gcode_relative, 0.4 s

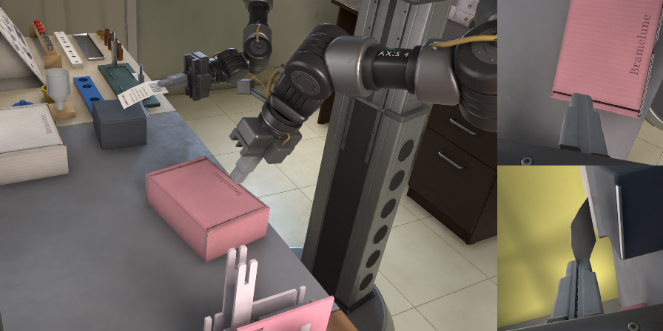R 307 -341 133, 100 -4 -7, -7 2 -100, 0. L 437 105 166, 23 -35 -91, -97 3 -26, 0. Base. Camera 960 670 668, -59 -61 -53, -76 64 10

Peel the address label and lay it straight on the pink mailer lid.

T1 G91 G1 X15.8 Y76.6 Z5.6 A0.3 B1.3 C3.6 S0.0
T2 G91 G1 X0.0 Y0.0 Z0.0 A0.0 B0.0 C0.0 S0.4
